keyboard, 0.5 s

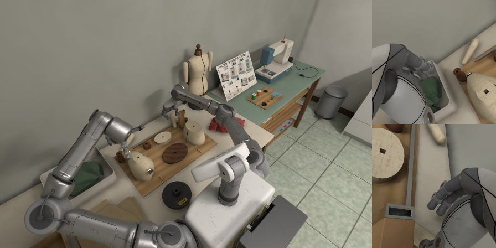R -132 974 1125, 11 99 13, -97 14 -21, 48, tips 13 19 134, 26 83 135, 6 83 135, -11 43 72. L -311 725 618, 0 100 0, 66 0 -75, 104, tips 9 10 133, 25 -112 135, 6 -113 135, -11 -113 131. Base. Camera 1063, -2 69 73, 100 3 0

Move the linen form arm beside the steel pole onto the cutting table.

R> d7 f42 w8 i1
